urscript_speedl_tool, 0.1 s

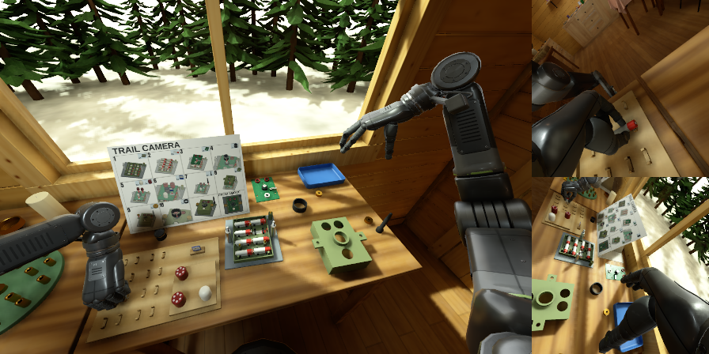R 283 278 437, 0 100 0, -96 0 30, 96, tips 15 -12 123, 21 106 124, 4 106 125, -13 107 122, -28 104 102. L -381 545 159, 0 100 0, -23 0 97, 1, tips 15 -35 124, 16 -58 125, 7 -44 71, -10 -40 63, -21 -39 56. Base. Camera 565, 1 65 76, 100 -1 0

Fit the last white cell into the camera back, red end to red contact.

speedl(in_tool([0.000, 0.000, 0.000, 0.00, 0.00, 0.00]), a=5) # right
rq_move(0) # right
set_thumb([0.000, 0.000, 0.000]) # right
set_index([0.000, 0.000, 0.000]) # right
set_middle([0.000, 0.000, 0.000]) # right
set_ring([0.000, 0.000, 0.000]) # right
set_little([0.000, 0.000, 0.000]) # right
speedl(in_tool([-0.001, 0.001, -0.005, 0.00, 0.00, 0.00]), a=5) # left
rq_move(255) # left
set_thumb([0.000, 0.000, 0.000]) # left
set_index([0.000, 0.000, 0.000]) # left
set_middle([0.000, 0.000, 0.000]) # left
set_ring([0.000, 0.000, -0.009]) # left
set_little([0.000, 0.000, 0.000]) # left
set_base([0.000, 0.000, 0.00])
